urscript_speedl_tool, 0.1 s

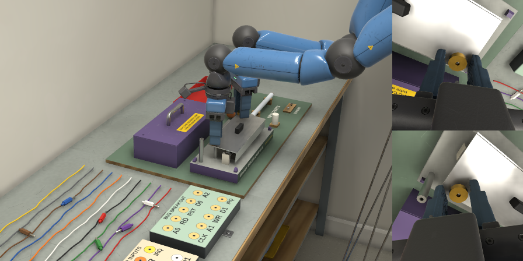R 152 765 1656, 0 100 0, 35 0 -94, 33. L 71 763 1483, 0 100 0, -14 0 -99, 33. Base. Camera 873, 1 45 89, 100 -2 0

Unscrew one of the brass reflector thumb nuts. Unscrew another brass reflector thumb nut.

speedl(in_tool([0.000, 0.000, 0.000, 0.00, 0.00, 0.00]), a=5) # right
rq_move(254) # right
speedl(in_tool([0.000, 0.000, 0.000, 0.00, 0.00, 0.00]), a=5) # left
rq_move(254) # left
set_base([0.000, 0.000, 0.00])
